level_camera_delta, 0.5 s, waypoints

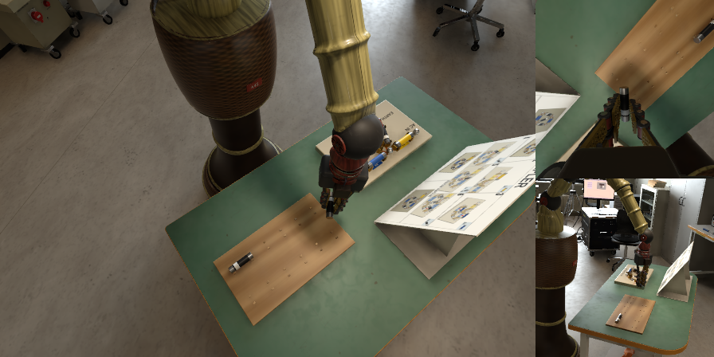R 132 666 288, -1 100 -1, -99 0 13, 17. Base. Camera 1629, -4 88 48, 100 4 0

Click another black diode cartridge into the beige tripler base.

R584501622501427500483 B500500500
